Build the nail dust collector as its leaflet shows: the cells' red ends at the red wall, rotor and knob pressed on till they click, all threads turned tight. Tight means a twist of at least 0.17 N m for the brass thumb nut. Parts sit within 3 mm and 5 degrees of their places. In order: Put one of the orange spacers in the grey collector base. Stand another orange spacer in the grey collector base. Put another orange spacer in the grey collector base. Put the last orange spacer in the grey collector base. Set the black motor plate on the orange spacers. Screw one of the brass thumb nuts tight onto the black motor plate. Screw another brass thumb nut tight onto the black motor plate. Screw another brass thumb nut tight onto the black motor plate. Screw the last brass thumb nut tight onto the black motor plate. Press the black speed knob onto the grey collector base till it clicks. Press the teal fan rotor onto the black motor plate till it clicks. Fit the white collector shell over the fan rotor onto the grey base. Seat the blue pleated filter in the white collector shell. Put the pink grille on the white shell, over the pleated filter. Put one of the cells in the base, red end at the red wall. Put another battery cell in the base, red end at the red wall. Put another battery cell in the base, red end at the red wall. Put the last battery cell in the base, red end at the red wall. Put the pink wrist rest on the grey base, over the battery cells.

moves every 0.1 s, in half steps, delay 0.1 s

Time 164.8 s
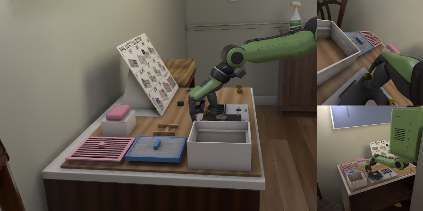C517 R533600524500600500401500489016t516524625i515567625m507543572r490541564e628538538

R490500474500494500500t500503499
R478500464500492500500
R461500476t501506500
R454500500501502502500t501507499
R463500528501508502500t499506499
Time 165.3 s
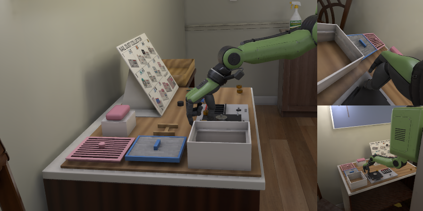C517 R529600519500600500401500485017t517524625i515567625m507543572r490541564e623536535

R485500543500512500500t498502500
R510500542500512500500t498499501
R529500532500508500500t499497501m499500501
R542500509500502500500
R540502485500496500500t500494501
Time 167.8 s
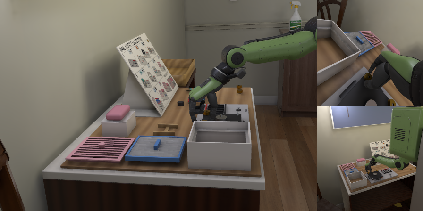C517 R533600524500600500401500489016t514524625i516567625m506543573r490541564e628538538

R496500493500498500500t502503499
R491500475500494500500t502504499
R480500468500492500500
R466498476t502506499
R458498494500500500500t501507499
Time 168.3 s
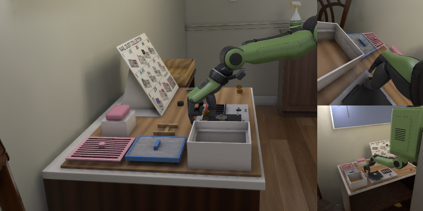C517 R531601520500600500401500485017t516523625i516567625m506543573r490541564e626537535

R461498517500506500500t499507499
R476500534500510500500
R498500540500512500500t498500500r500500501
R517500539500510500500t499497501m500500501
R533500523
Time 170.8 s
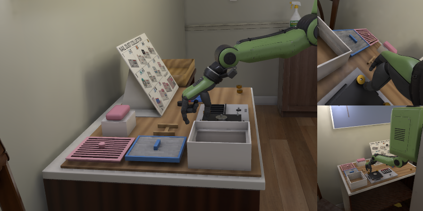C517 R528601528500600500400500493025t514519625i516574625m506543574r490541566e623536540

R516500463500490500500
R504500459500490500500t504501500
R493500456500490500500t507503500
R496498465500492500500t507506499
R523498487t504507499
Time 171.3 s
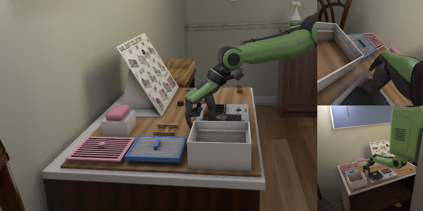C517 R529601519500600500401500484027t515517625i516574625m506543574r490541566e624536535

R540500519500504500500t500502500
R527500549498512501500t498499500
R498500561500518500500
R472500552500516500500
R461500533500510500500
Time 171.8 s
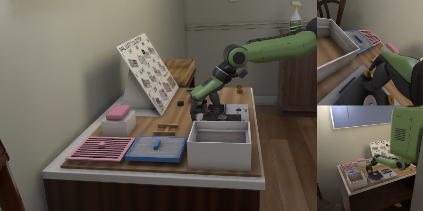C517 R534600527500600500400500492024t516519624i516574625m506543574r490541566e629538539

R465500508
R481498487500496500500
R504498475500492500500
R516500471500492500500
R514502464500490500500
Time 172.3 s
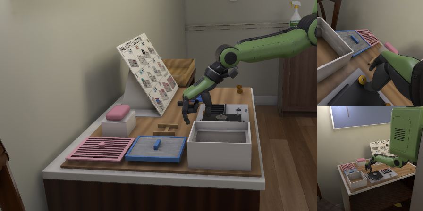C517 R529600527500600500400500491024t512520624i516574625m506543574r490541566e623536539

R506500458500490500500t505499501
R494500453498490501500t508501501
R497498463498492501500t509505501
R523498487500496500500t504506500
R539500517500502500500t500502500
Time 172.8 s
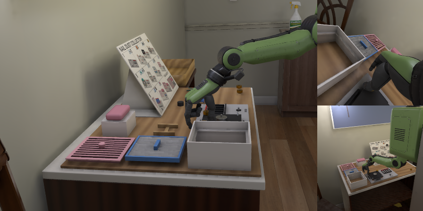C517 R530600517500600500401500483025t517519625i516574625m506543574r490541566e624536534

R523500537500508500500t498500500
R501500538500510500500
R494500522500508500500
hold
hold
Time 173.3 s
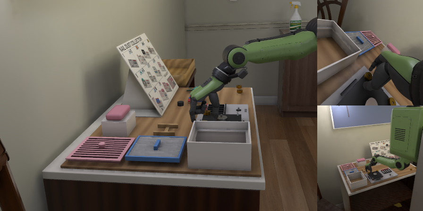C517 R534601524500600500401500489024t516519625i516574625m506543574r490541566e629538538

hold
hold
hold
hold
Rt499506500i499495500
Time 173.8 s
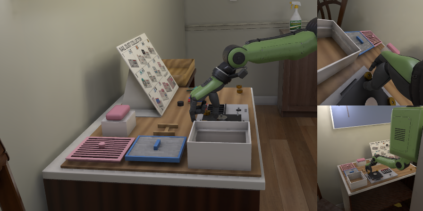C517 R534600524500600500401500489024t516519625i516574625m506543574r490541566e629538538

hold
Rt500506500i500495500
Rt500506500i500494500
Rt500506500i500494500
Rt500506500i500494500
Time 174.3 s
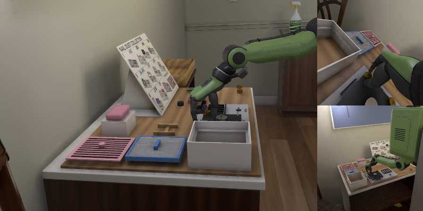C517 R534600524500600500401500489013t515528625i515567626m506543574r490541566e629538538

Rt500500499i500494500
Rt500503499i500497499
Rt500510497i501491497m500501499r500500499
Rt501517495i502486495m500500497r500500497
Rt502520494i503483494
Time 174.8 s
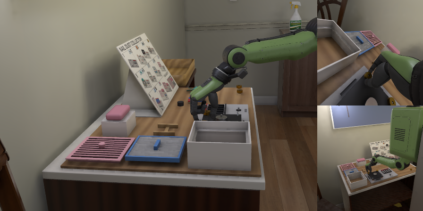C517 R534601524500600500401500489010t515529625i515563625m506543574r490541566e629538538

Rm500500497r500500497
Rm500500497r500500497
Rm500500497r500500497
Rm500500497r500500497
hold
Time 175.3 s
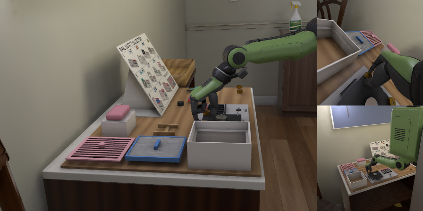C517 R534601524500600500401500489008t515530624i515563625m506544569r490541560e629538538

Rm500500497r500501497
hold
Rm500500497r500501498
hold
Rm500501498r499501499
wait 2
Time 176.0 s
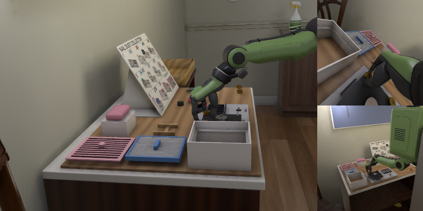C517 R534601524500600500401500489008t515530624i515563625m506544564r490542556e629538538

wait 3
Rt501512496i502488496m500500501r500500501
Rt500498500i500502500m500500502r500499502
Rt499495500i501505500m500500503
Rt494497500i505503500m500500503r500499502
Rt489501500i510500500r500500502
Rt487505500i513495500m500500502r500500502
Rt490507500i510493500r500500502
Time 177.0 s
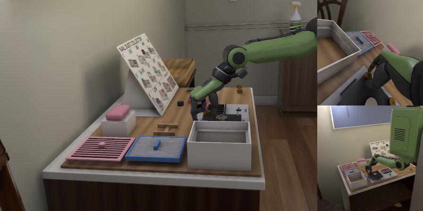C517 R534600524500600500401500489014t509527624i521567625m506545567r489542559e629538538

Rt498509500i502491499
Rt508514499i495487497m500500501
Rt513517497i492483494r500500501
Rt515511498i493487495m500500501
hold
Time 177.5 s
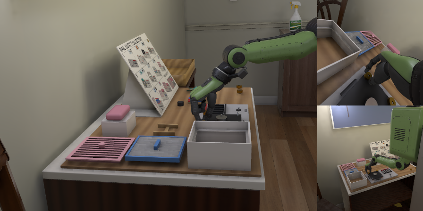C517 R534600524500600500401500489000t503536625i528558625m506545569r489542561e629538538

Rt514511497i493487494m500500501
Rt515513496
R500500500500500500500t515514495i494486493
Rt515516495
Rt515517494i495484493
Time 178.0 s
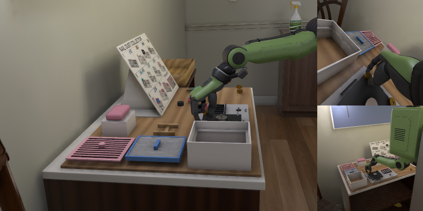C517 R534601524500600500401500489004t505533624i524560625m506544570r489542562e629538538

Ri496484494
Ri498483494r500500501
Rt509499500i497502500
Rt508496500i498505500
Rt507496500i498505500
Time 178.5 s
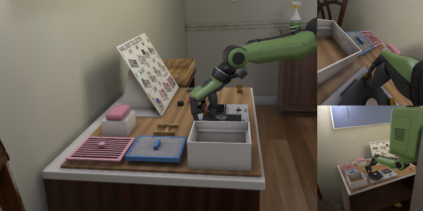C517 R534601524500600500401500488009t510530624i516562625m506545570r489542562e629538538

Rt500498500i502503500
Rt491500500i508500500
Rt486504500i513496500
Rt486507500i513494500
Rt494509500i507492500
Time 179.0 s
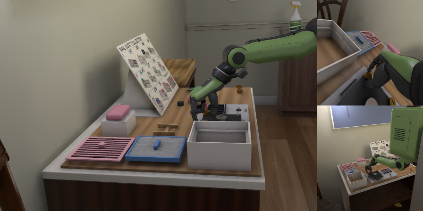C517 R534600524500600500401500489013t507527625i523566625m506545570r489542562e629538538

Rt504512499i498489498
Rt512516498i492484495
Rt513516497i492484494
Rt515510498i494487495
Ri494487495
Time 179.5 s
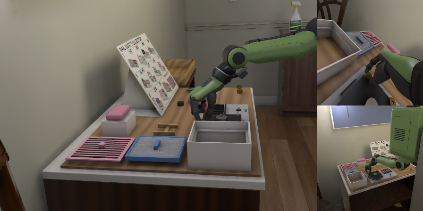C517 R534600524500600500401500489000t502536625i528558625m506545570r489542562e629538538

Rt516511497i493487494
Rt516513496
Rt517514495i494486493
Rt517516494i495485493
Ri495484493
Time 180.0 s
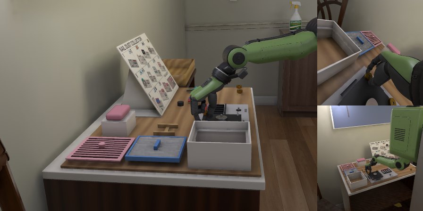C517 R534601524500600500401500488003t504534624i523560625m506545570r489542562e629538537

Ri497484494
hold
Rt513497501i498504500
Rt510494501i497506500
Rt507494501i499506500
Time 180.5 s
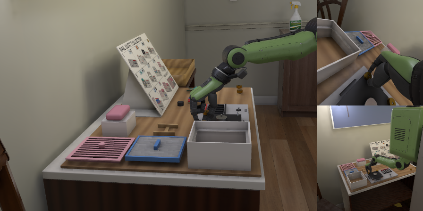C517 R533601525500600500401500488007t509531624i517562625m506545570r489542562e629538538

Rt497498500i505503500
Rt488502500i512498500
Rt485506500i513494500
Rt490508500i509492500
Rt500511499i501490498
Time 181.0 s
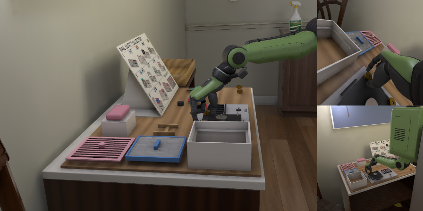C517 R534600524500600500401500489012t504528625i527565625m506545570r489542562e629538538

Rt509515498i494486496
Rt513517497i492483494
Rt515511499i493487496
Rt515511498
Rt515512497i494487494
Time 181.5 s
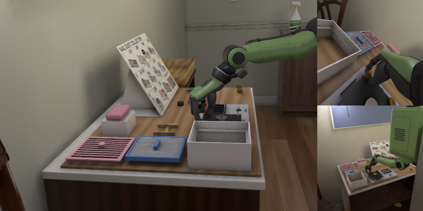C517 R534600524500600500401500489001t504535625i527558625m506545570r489542562e629538538

Rt515513496i494486494
Rt516514495i494486493
Rt516515494i494486493
Rt517516494
Ri497484494
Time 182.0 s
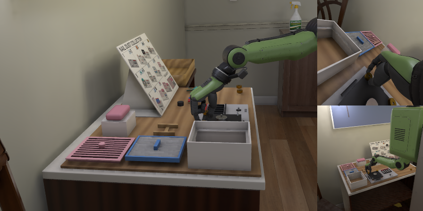C517 R534601524500600500401500488004t504533624i521560625m506545570r489542562e629538537

Rt517518495
Rt513515496i499486495
Rt513505499i498496498
Rt513495501i497505500
Rt513495501i497507500
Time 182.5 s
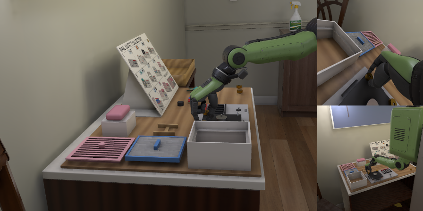C517 R534601523500600500401500488007t504531623i517561625m506545570r489542562e629538537

hold
Rt502498500i500502500
Rt499499500
Rt499500500
Rm500500501
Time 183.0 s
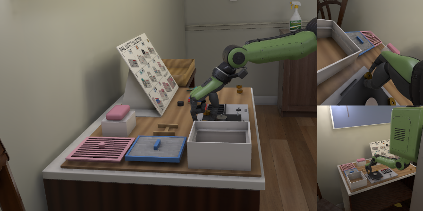C517 R534600524500600500401500489016t516526624i515568625m506545570r489542562e629538538

Rt499500500m500500502r501499503
Rr501499504
R500500500502498499500m500500502
R502500499505492502500
R501500497510484501500m500500502
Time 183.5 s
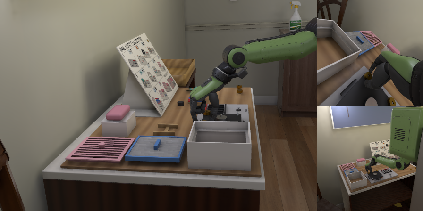C517 R534600524500600500401500488015t515526624i515568625m507544572r490541566e629538538

R501502497513482502500
R501500497513482502500m500499501
R501502497513482502500
R501500497514480504500
R501500497512480505500
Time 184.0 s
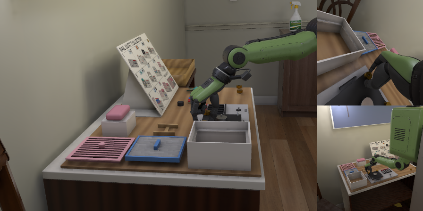C517 R534601524497599511404500473015t515526624i515568625m507544574r490541566e629538537

R503500496512484505500
R501500497506490503500
hold
hold
Rt500505500i500496500
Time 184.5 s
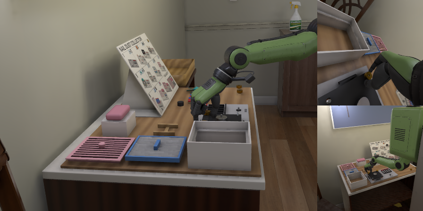C517 R534601524492598518408500462015t515526624i515568625m507543574r490541566e630539536

hold
Ri500496500
Rt500501500i500498500
Rt502517494i503483494m500500499r500500498
Rt504532486i506468485m500500497r500500497
Rt506540480i508461479
Rt505539481m500500497r500500497
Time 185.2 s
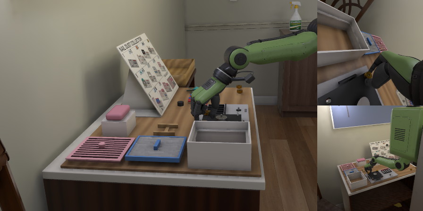C517 R534601524492598518408500462008t515531624i515563625m507543572r490541565e630539536

Rm500500497r500500497
Rm500500497r500500497
Rm500500497r500500497
R503498496499502498500
R503498496494508497500t507538480m500500497r500501497
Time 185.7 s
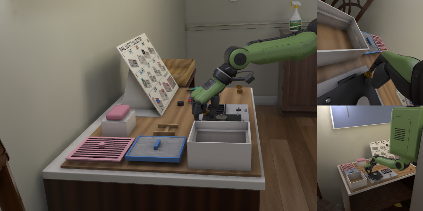C517 R534601525492598518407500462006t514532623i515563625m507544568r490541560e630539536

R502496495490514494500
R501496497488518495500m500500497r500501498
R501496497486520496500
R501496497486520496500t509537481m500501498r499501499
R501496497486520496500
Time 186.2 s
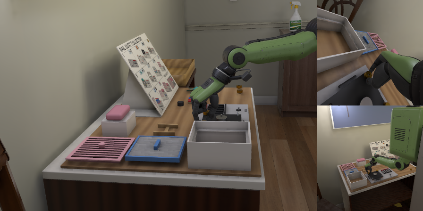C517 R534601525497599510403500474006t512533623i515563625m507544564r490542557e629538537

R501496497487520498500
R502496499487520498500
R502496499487520498500t513537481
R500498500487520498500
R502498499487520498500
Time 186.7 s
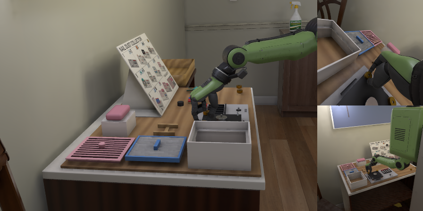C517 R534601524500600498400500491006t509533623i516563625m507545563r489543556e629538538

R502498499487520501500t515537481
R502498499487520501500
R502498499487520501500
R502498499487520501500t517537481
R502498499487518501500
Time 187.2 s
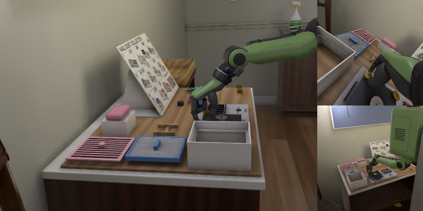C517 R534601525499599487400500508005t507534622i516562625m507545563r489543556e630539539

R503498498491512500500t519537481
hold
Rt520536481
Rt521536480
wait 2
R501498497500500500500t522536480i507464480
hold
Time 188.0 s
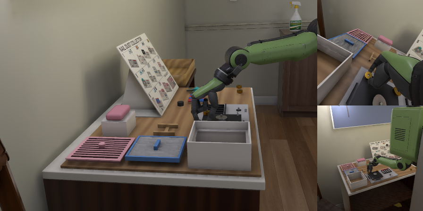C517 R534601525497598481401500516004t507535622i516562625m507545563r489543556e631539539

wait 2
Rt516531486i505470486
Rt507512496i501488496
Rt500499500i500501500
Rt501498500i500502500
Rt502497500i501502500
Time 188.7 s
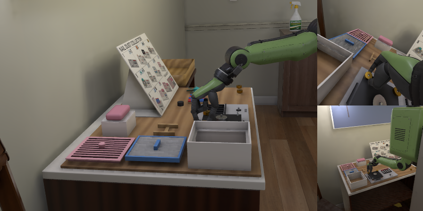C517 R534601525497598481401500516007t506533622i516565625m507545563r489543556e631539539

R500500500t502497500i500503500
Rt505493501i499505500m500499505r500499504
Rt507493502i499505500m500499506r500499505
Rt506495502i499501500m499500506r501499505
R500498500504494500500m499500506r501499505
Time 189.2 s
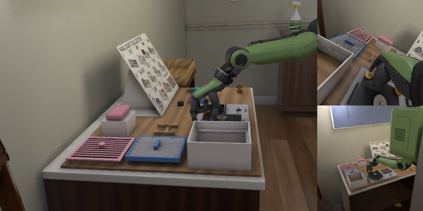C517 R534601524497598481401500516018t512524624i515571625m507543568r489542560e631539539

R499498498509486500500t502500500m500500505r500499505
R500498496512482498500t501501500m500500502
R500500496512480498500m500500502
R498500497513480499500
R501500497512482500500
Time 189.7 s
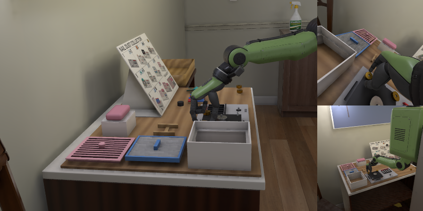C517 R534601524500600490400501503017t515524624i515570625m506543573r490541566e630539539

R501500497512482500500
R501500497512482500500
R499498498509488500500
hold
hold
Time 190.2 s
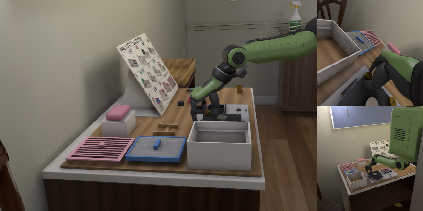C517 R534600524501600500401501489017t515524624i515570625m506543574r490541566e629538538

R500500500501500502500
hold
R500500500500500500500
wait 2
R500482500t500497500i500503500
R503464505500502500500
